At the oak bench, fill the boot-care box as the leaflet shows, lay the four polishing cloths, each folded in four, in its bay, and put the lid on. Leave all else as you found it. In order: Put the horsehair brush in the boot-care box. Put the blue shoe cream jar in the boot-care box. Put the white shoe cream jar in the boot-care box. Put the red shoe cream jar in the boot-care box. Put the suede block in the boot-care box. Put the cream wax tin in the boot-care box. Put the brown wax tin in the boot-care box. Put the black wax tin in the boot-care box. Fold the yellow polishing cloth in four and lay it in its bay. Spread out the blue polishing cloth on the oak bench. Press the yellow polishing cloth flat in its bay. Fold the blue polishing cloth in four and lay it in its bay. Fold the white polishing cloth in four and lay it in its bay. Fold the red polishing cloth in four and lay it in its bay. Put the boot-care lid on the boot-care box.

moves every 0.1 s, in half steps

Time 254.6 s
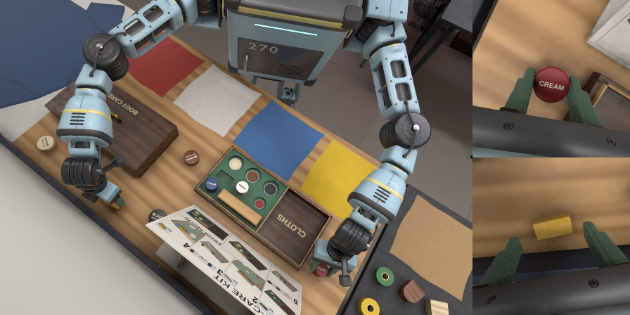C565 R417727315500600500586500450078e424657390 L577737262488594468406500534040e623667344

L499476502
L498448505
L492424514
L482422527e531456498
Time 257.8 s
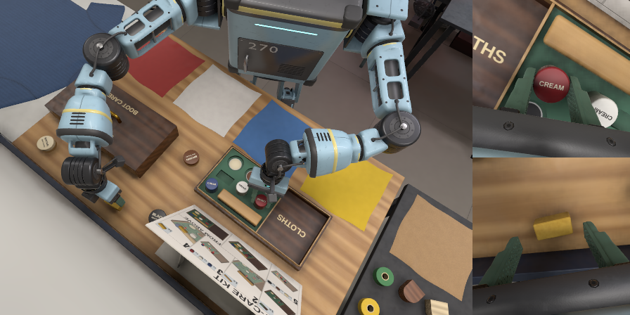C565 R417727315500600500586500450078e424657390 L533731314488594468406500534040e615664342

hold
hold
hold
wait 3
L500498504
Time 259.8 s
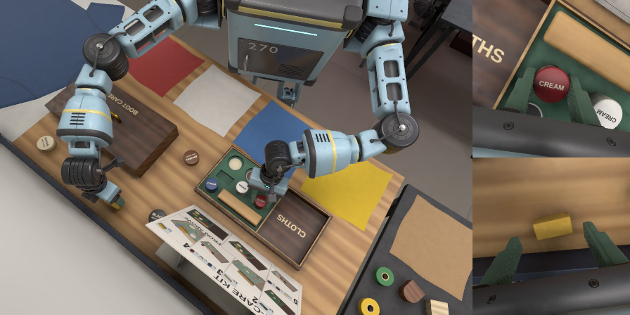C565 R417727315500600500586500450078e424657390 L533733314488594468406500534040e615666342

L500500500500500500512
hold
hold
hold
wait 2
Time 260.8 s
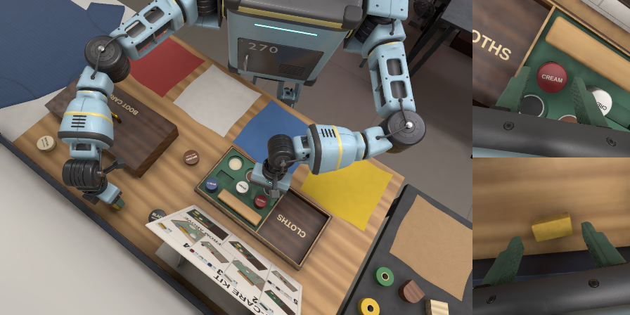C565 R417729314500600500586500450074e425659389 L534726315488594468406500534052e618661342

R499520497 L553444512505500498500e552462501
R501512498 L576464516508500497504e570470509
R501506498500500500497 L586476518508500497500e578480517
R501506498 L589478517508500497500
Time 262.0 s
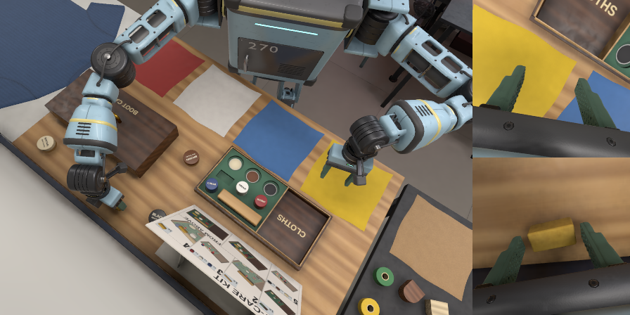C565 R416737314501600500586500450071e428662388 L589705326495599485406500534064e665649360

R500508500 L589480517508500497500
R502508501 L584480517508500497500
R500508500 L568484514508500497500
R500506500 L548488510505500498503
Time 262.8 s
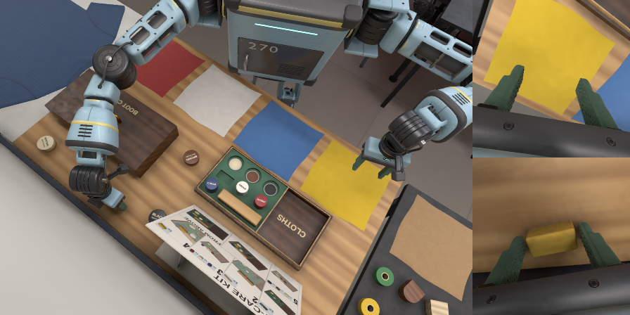C565 R416739314500600500586500450068e429663387 L610701329497600491406500534067e678647374

hold
hold
R500500500500500500497
R500500500500500500496
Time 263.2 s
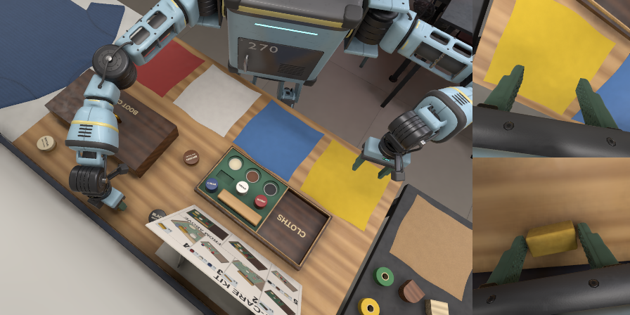C565 R416739314500600500586500450064e429663387 L610701329497600491406500534067e678647374

R500500500500500500497
hold
R500500500500500500497
hold
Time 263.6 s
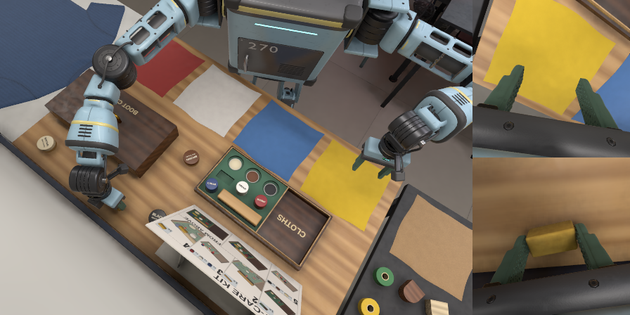C565 R416739314500600500586500450059e429663387 L610701329497600491406500534067e678647374

R500500500500500500497
hold
R500500500500500500497
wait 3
R502476501
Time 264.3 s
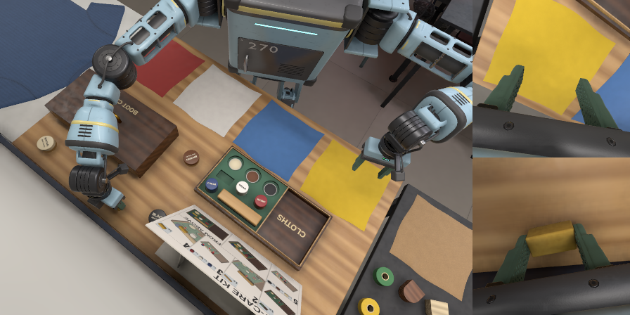C565 R416739314500600500586500450055e429663387 L610701329497600491406500534067e678647374

R504448502
R507424505
R517414512
R541428520500502500500
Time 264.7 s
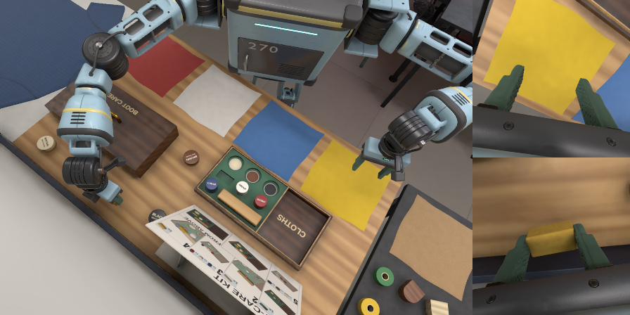C565 R418724315500600500586500450055e423656391 L610701329497600491406500534067e678647374

R568454530500504500500
R582474536500504500500 L500500500
R589486537500504500500
R591492537501506498500
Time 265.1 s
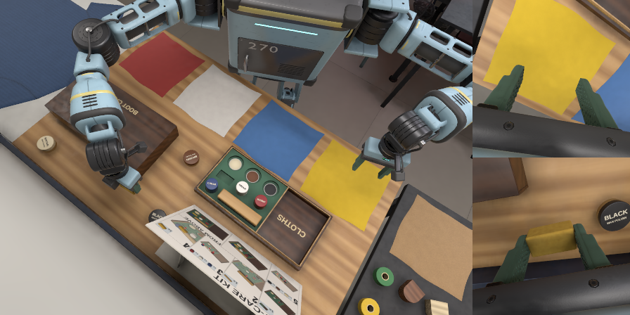C565 R435717322500600500585500447055e418652397 L610701329497600491406500534067e678647374

R590492539501506498500
R590492539501504498500e497492501
R592494538501504498500e502492495 Le500494500
R593494532501504498500e510496487
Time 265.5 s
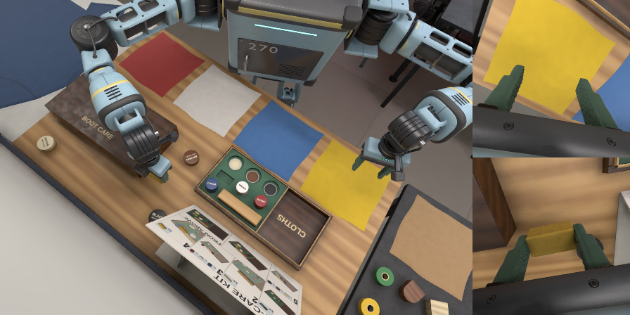C565 R455715331500600500583500444055e418651398 L610701330497600492406500534067e678647374

R594494526500504500500e519498476
R594502519500504500500e526502466
R597506512501504498500e534506458
R598504506e542506455
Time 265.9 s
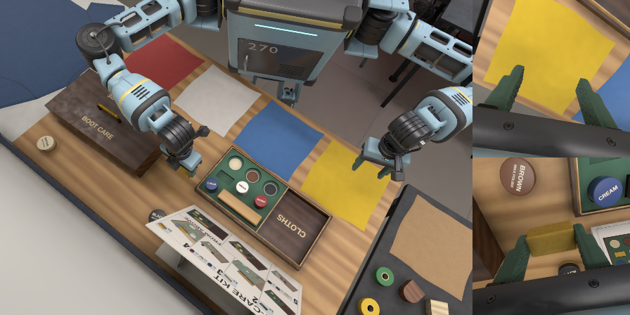C565 R476715335500600500581500441055e423651390 L610701329497600492406500534067e678647374

R599504504501502498500e549506454
R598506506500504500500e554506452
R593512506498504499500e555510454
R581530505
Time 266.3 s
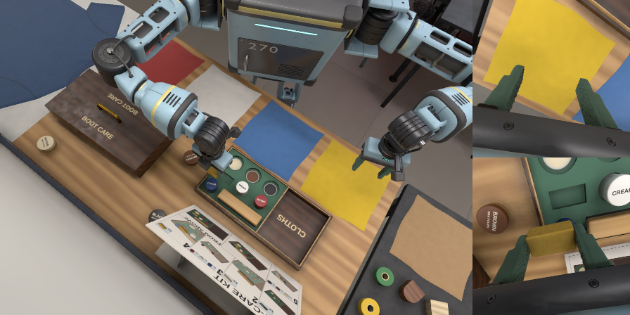C565 R498717336500600500579500439055e435653380 L610701329497600492406500534067e678646374

R562550503501502498500
R534558502
R511548500
R499528502
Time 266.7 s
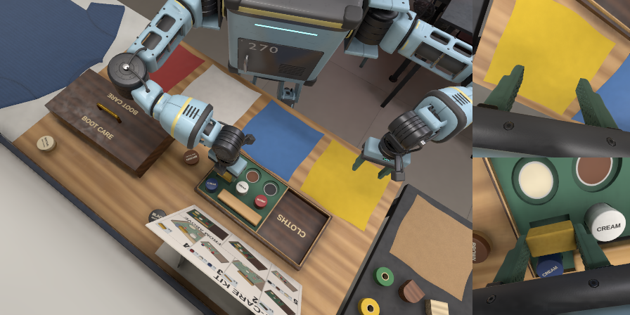C565 R506728336500600501579500438055e442659376 L610701329497600491406500534067e678646374

hold
R498500499
hold
hold
hold
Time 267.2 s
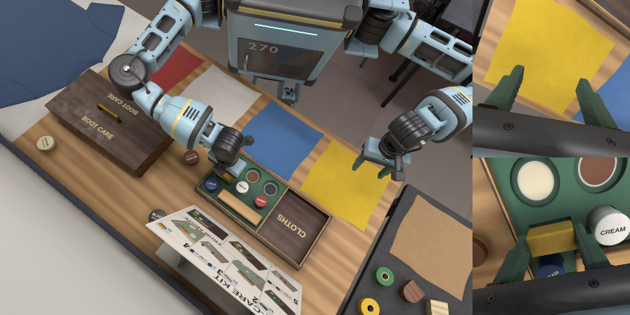C565 R506729336500600500579500439055e441660376 L610701329497600491406500534067e678646374

R500500500
R500506500
R500510500
R500512500
R500510500
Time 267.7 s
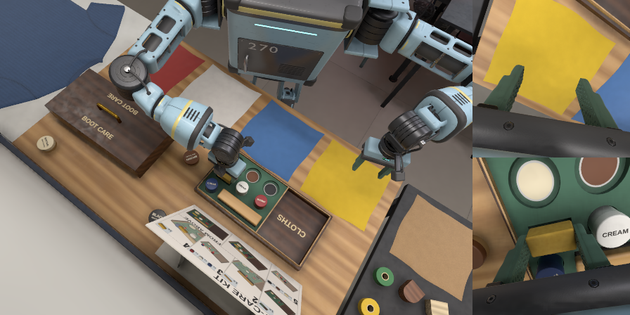C565 R506731336500600500579500439055e442661376 L610701329497600491406500534067e678646374

R500512500
R500512500
R500512500
R500512500
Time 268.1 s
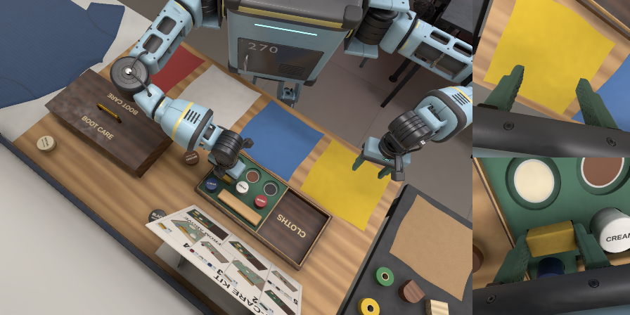C565 R506733336500600500579500438055e442662376 L610701329497600491406500534067e678646374

R500510500
R500510500
R500500500
hold
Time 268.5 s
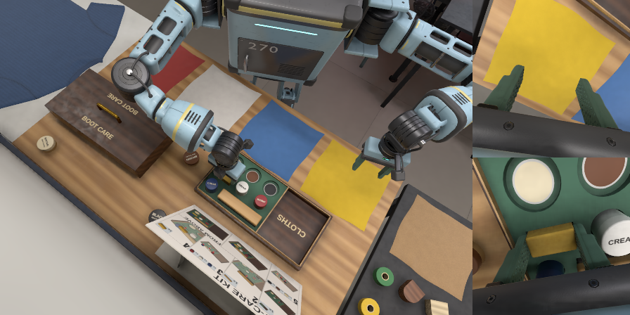C565 R506735336500600500579500438055e442663376 L610701330497600491406500534067e678646374

hold
hold
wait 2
R500500500500500500507
hold
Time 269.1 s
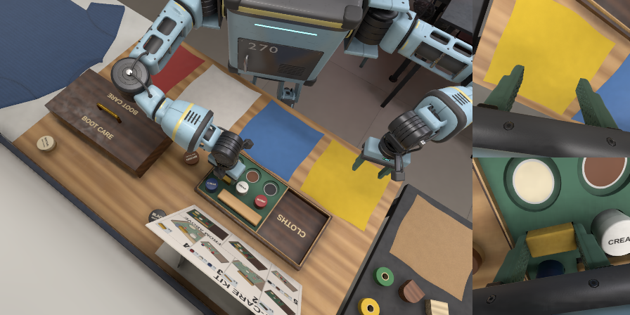C565 R506735336500600500579500439055e442663376 L610701329497600491406500534067e678646374

hold
hold
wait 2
R500474500
R497448501
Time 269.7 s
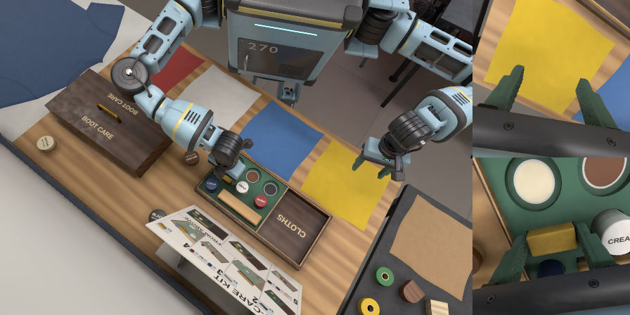C565 R506733336500600500579500439062e442662376 L610701329497600492406500534067e678646374

R488428501
R474422504500502500503
R448438508499506502500
R424460510499512502500
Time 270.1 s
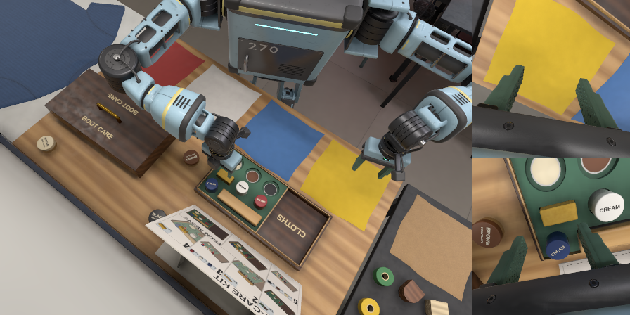C565 R500717337500600500578500437065e435654380 L610701329497600491406500534067e678646374

R409478513499514502500
R404486515498514504500
R404488515498514504500
R405488513498514504504e448484560
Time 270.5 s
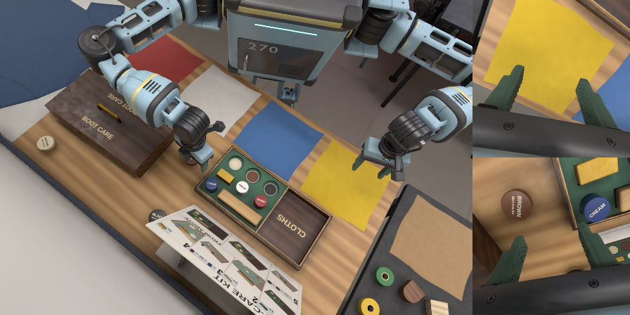C565 R479713341498600498570500429065e422651392 L610701329497600491406500534067e678646374

R405488513498514504500e454484561
R405488513499512502500e458490562
R405488513499512502500e462492562
R407490514498514504500
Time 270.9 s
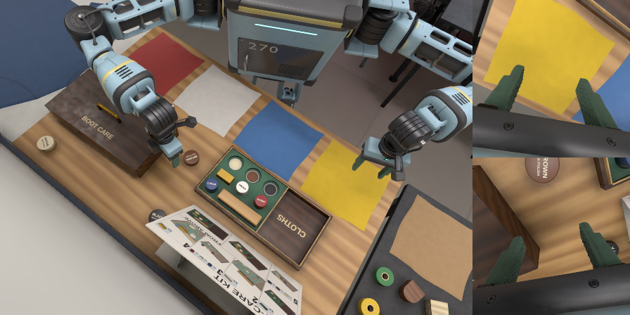C565 R458711344497600497563500422069e413649406 L610701329497600491406500534067e678646374

R407488514498514504500
R404488515498514504504
R404488515498514504500
R407488514498512504500
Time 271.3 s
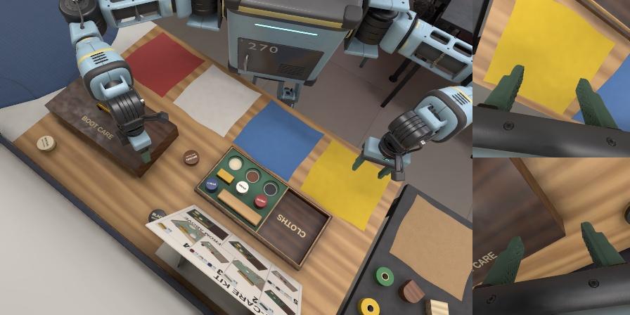C565 R440708347494600497555500417073e407648419 L610701329497600491406500534067e678646374

R407490514499512502500
R404490515499514502500
R403494517498514504500
R404498519498514505503
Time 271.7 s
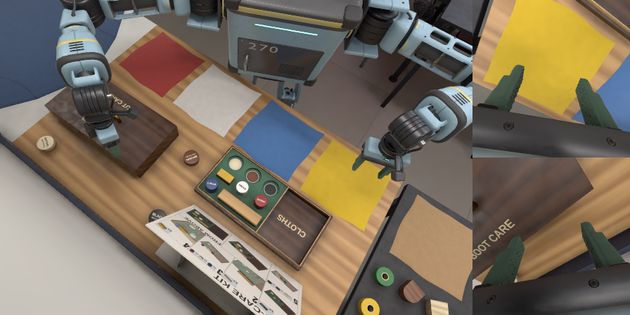C565 R416706351492600496546500411073e404648429 L610701329497600491406500534067e678646374

R405502522498514504500
R407504523498514504500
R407506523500514504500
R405506522499514506500e497494516
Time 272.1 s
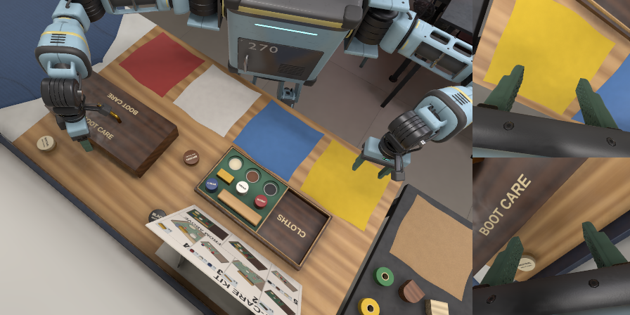C565 R396707356489599496536500407076e403648435 L610701329497600491406500534067e678646374

R405506522498516505500
R407506523498516504500
R406508525500514504500
R407506523498514504500
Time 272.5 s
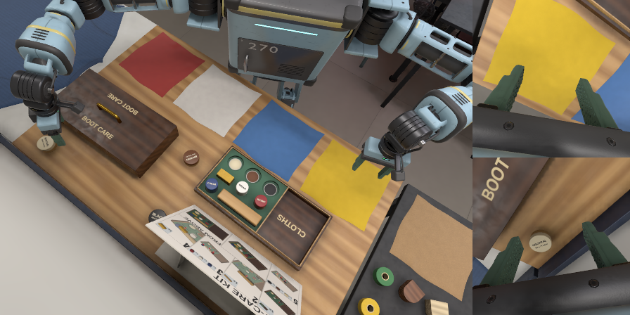C565 R375708361486599497525500403076e403648438 L610701329497600491406500534067e678646374

R407512523498516505500
R412524521499514506500
R433550514500508504500
R454572510
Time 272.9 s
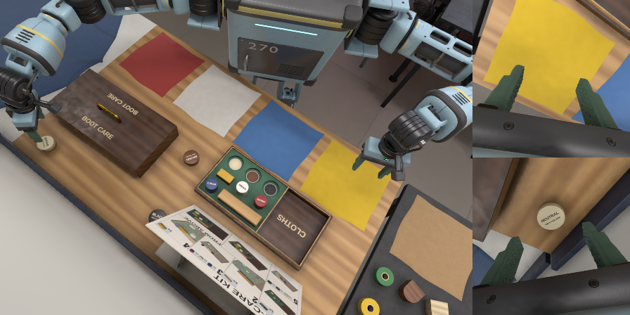C565 R358713366483599497516500401076e404650434 L610701330497600491406500534067e678646374

R476568505500500500500
R488550501
R496528500
hold
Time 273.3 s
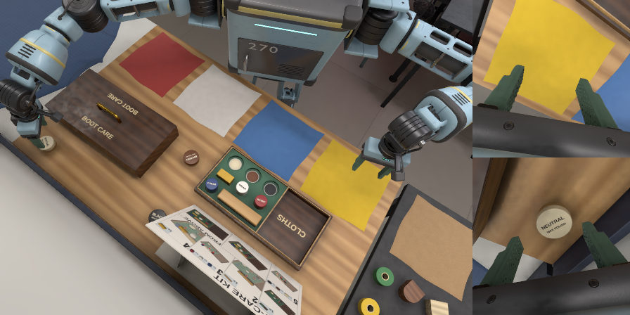C565 R353726367483599497515500401076e404653430 L610701329497600491406500534067e678646374

hold
hold
R496508498
R492518494500500500497
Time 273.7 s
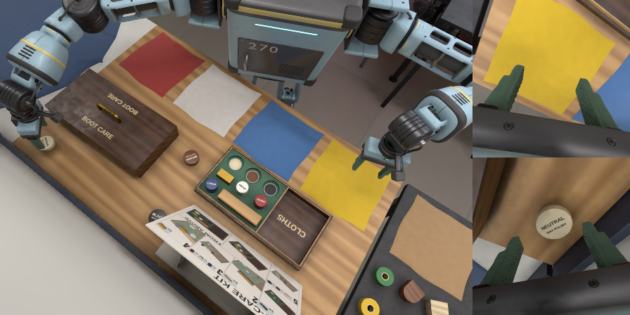C565 R352727367483598497515500401076e404654430 L610701329497600491406500534067e678646374

R489528491
R487532490500500500497
R492536494
R496536498
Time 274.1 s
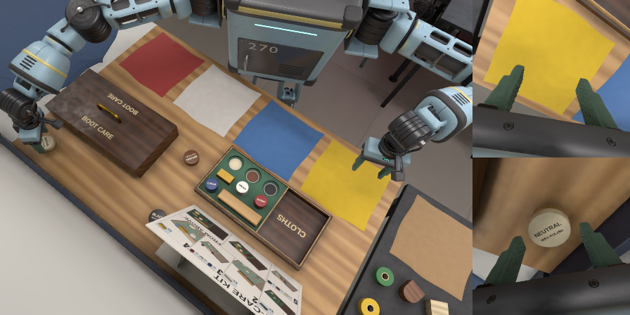C565 R350734365483599497515500401070e406657424 L610701329497600491406500534067e678646374

R500530500
R500522500
hold
hold
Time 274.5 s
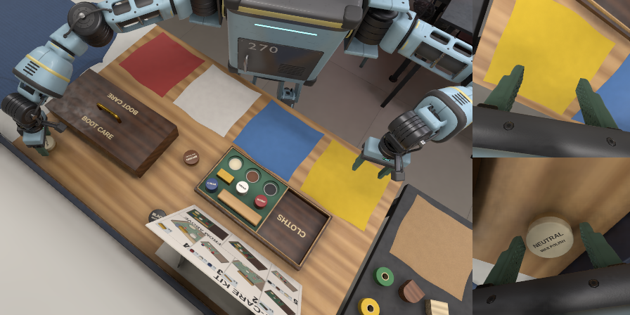C565 R350738365483598497515500401070e407660422 L610701329497600491406500534067e678646374

R500500500
hold
R500500500500500500496
hold
R500500500500500500496
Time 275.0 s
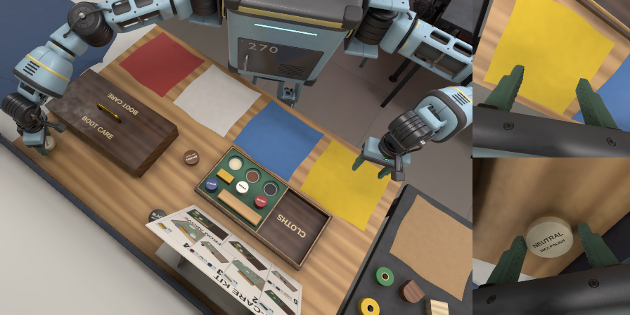C565 R350738365483598497515500401066e407660422 L610701329497600491406500534067e678646374

hold
R500500500500500500496
hold
R500500500500500500496
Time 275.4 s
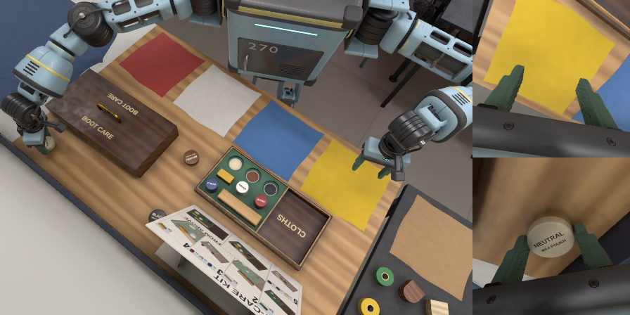C565 R350738365483598497515500401058e407660422 L610701329497600491406500534067e678646374

hold
R500500500500500500496
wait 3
R500474500e495480507
R503446499
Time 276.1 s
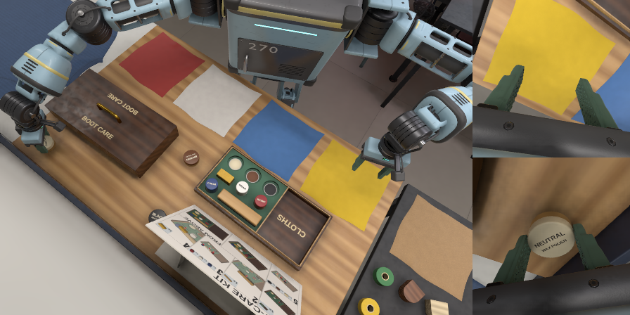C565 R350735365483598497515500401055e407658423 L610701329497600491406500534067e678646374

R504420500
R509410500
R528412495
R553428493
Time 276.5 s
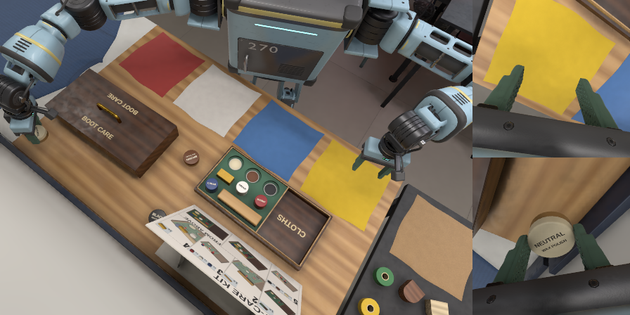C565 R355716364483598497515500401055e404651430 L610701329497600491406500534067e678646374

R576452492
R592476490500502500500
R599488489
R599490489
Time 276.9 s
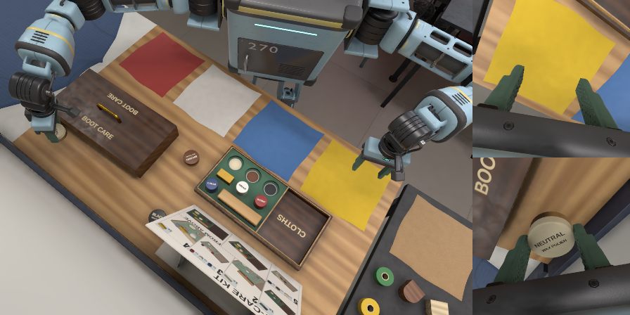C565 R372711362482598497514500401055e403648437 L610701329497600491406500534067e678646374

R601490489
R598490490
R598492490498500499500
R599492489
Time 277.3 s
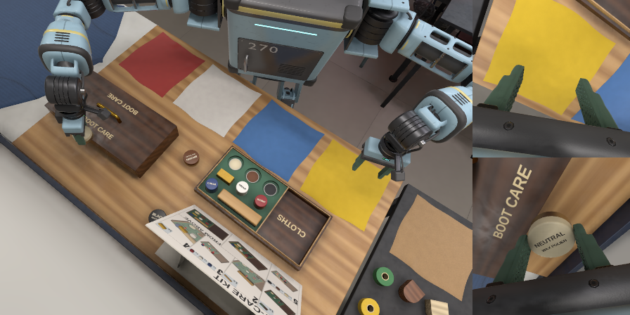C565 R396709360482598497514500401055e403648439 L610701329497600491406500534067e678646374

R599490489e502492481
R601490489e503490473
R601490489
R598492490501500498500
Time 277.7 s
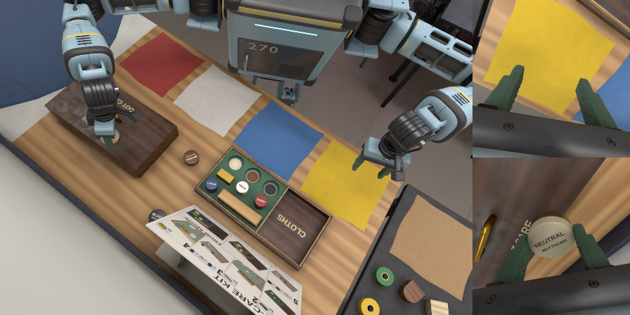C565 R418706357482598497514500401055e404647433 L610701329497600491406500534067e678646374

R598496490
R600500491
R599506493
R598508490e516498444
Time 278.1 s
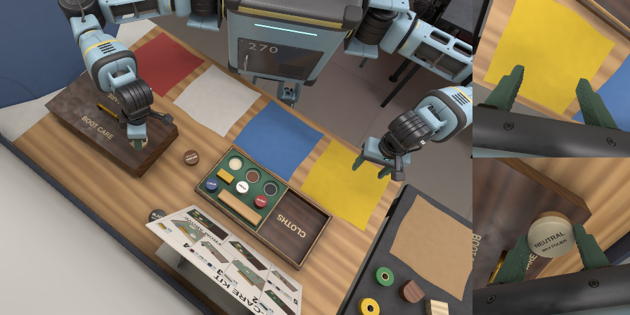C565 R440707355482598498514500401055e406648422 L610701329497600491406500534067e678646374

R597510492499500497500e523496438
R599510493
R598510495
R597508492
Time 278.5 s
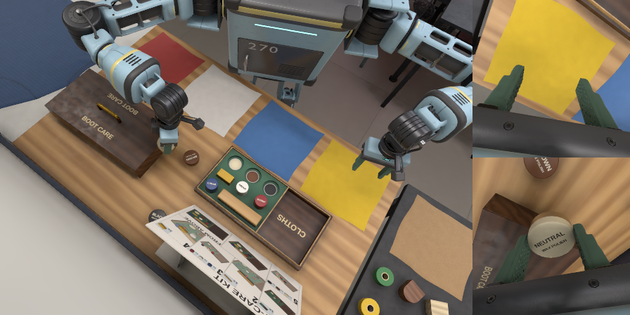C565 R462709353483598497514500401055e412648407 L610701329497600491406500534067e678646374

R599508493
R599510493e552504427
R599510493e558504427
R597510492e563506431
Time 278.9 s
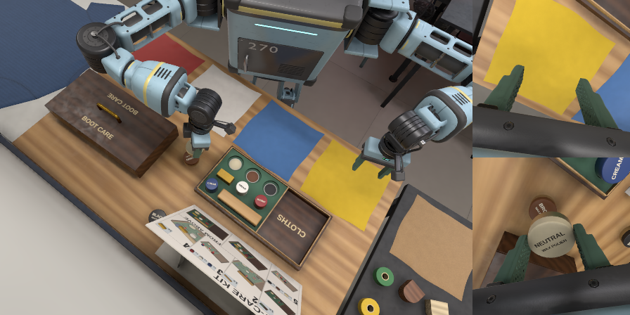C565 R484711351482598498514500401055e423649390 L610701329497600491406500534067e678646374

R596510494
R597508492
R599512493
R593520493
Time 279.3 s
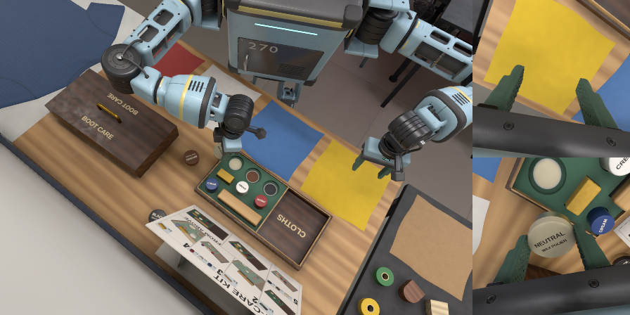C565 R505714350482598498514500401055e440652376 L610701329497600491406500534067e678646374

R572544494
R549566497499498497500
R524566500
R506550501
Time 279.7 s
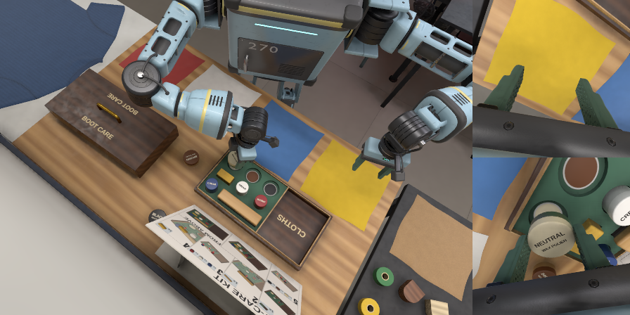C565 R514725349483598497515500401055e450660371 L610701329497600491406500534067e678646374

R500528500
hold
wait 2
R499502502
R500506504
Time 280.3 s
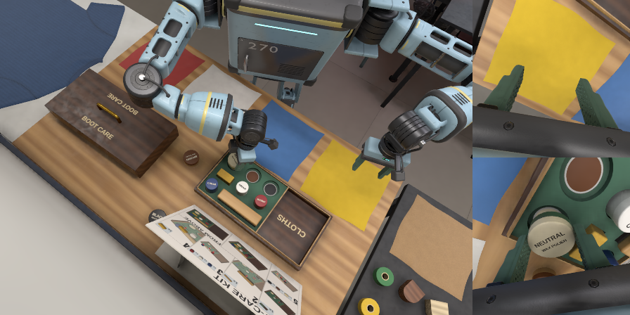C565 R514729349483598497515500401055e451662372 L610701329497600491406500534067e678646374

R502508505
R503510503
R502510501
R500510500
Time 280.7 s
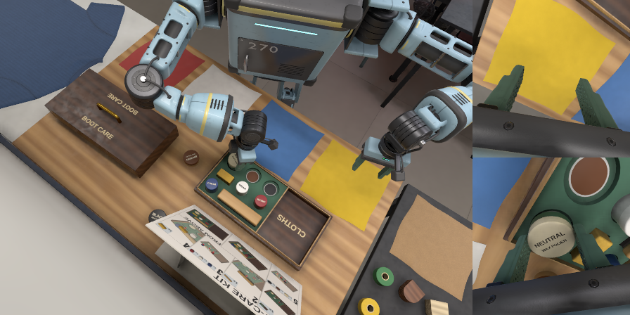C565 R515731350483598497515500401055e451663372 L610701329497600491406500534067e678646374

R500510500
R500512500e501500498
R500512500
R500510500
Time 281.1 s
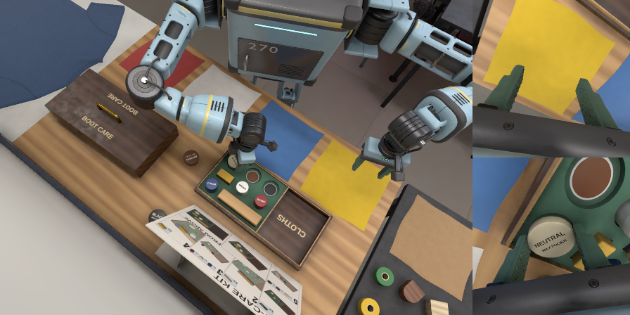C565 R515734349483598497515500401055e451664371 L610701329497600491406500534067e678646374

R500508500
R500500500
hold
hold
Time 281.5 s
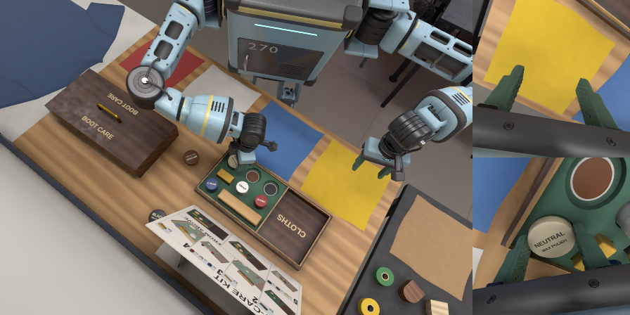C565 R515734349483598497515500401055e451664371 L610701329497600492406500534067e678646374

hold
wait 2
R500500500500500500510
R500500500500500500507
hold
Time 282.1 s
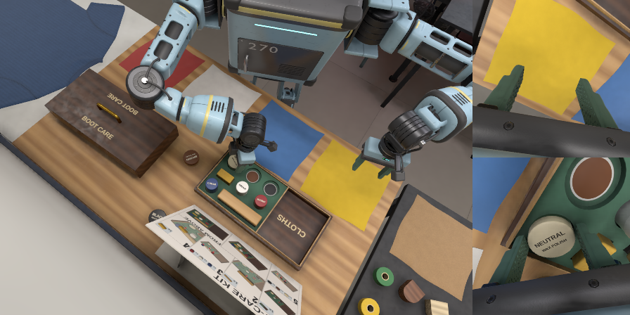C565 R515734349483598497515500401061e451664371 L610701329497600491406500534067e678646374

hold
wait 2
R500474500
R496450500500500500503
R472442503502500496500
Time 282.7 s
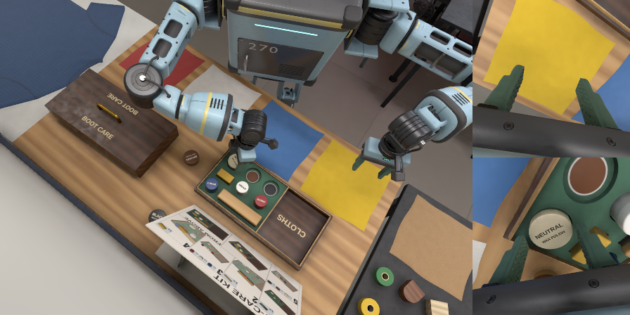C565 R514729349483598497515499401065e450661371 L610701329497600491406500534067e678646374

R447448507503502493503
R424464508502502490500
R413484510502500490504
R407494512503500488500
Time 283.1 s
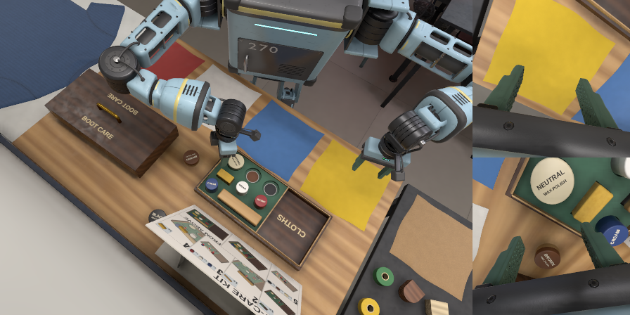C565 R499721352490599499514500401072e434656381 L610701329497600491406500534067e678646374

R409498513503500488503
R410506511503500488500
R416516512502500490500
R441530509
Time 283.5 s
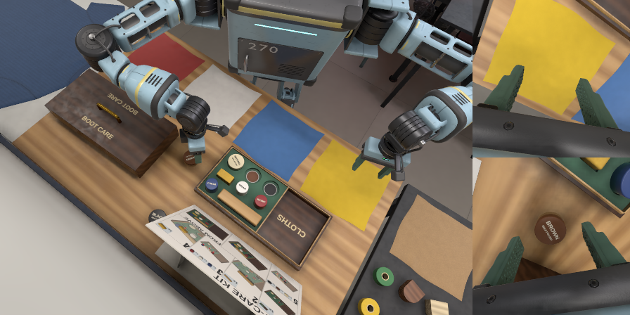C565 R480722354499600500514500401075e418656399 L610701329497600491406500534067e678646374

R470536504
R489526500500500500500
Re500496500
hold
